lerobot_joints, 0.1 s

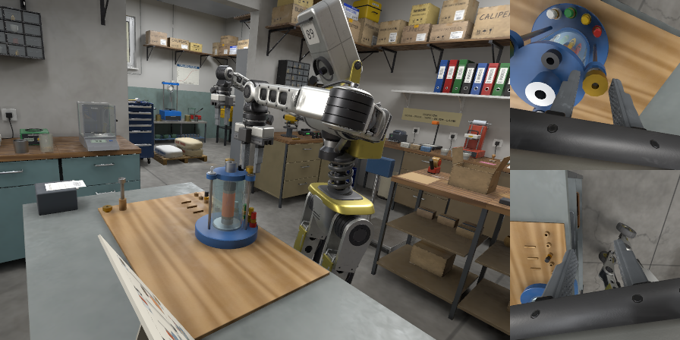R joints 106 70 -86 104 -79 107 -94, 400 -349 1151, 0 0 -100, -76 -65 0, 47. L joints 102 48 -91 117 -80 93 102, 378 169 1088, 0 0 -100, -54 84 0, 37. Torso joints 484. Base. Camera 573 960 1301, -25 -93 -26, -97 23 9
{"right_j1.pos": 106.3, "right_j2.pos": 69.9, "right_j3.pos": -86.4, "right_j4.pos": 104.1, "right_j5.pos": -79.5, "right_j6.pos": 106.7, "right_j7.pos": -94.3, "right_grip.pos": 42, "left_j1.pos": 101.5, "left_j2.pos": 48.3, "left_j3.pos": -91.4, "left_j4.pos": 117.5, "left_j5.pos": -79.7, "left_j6.pos": 92.9, "left_j7.pos": 101.8, "left_grip.pos": 34, "t1.pos": 483.8, "forward.pos": 0.0, "left.pos": 0.0, "turn_left.pos": 0.0}

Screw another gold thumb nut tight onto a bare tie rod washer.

{"right_j1.pos": 106.3, "right_j2.pos": 69.9, "right_j3.pos": -86.4, "right_j4.pos": 104.1, "right_j5.pos": -79.5, "right_j6.pos": 106.7, "right_j7.pos": -94.3, "right_grip.pos": 42, "left_j1.pos": 103.4, "left_j2.pos": 48.3, "left_j3.pos": -93.6, "left_j4.pos": 117.5, "left_j5.pos": -79.0, "left_j6.pos": 91.6, "left_j7.pos": 129.5, "left_grip.pos": 34, "t1.pos": 483.6, "forward.pos": 0.0, "left.pos": 0.0, "turn_left.pos": 0.0}
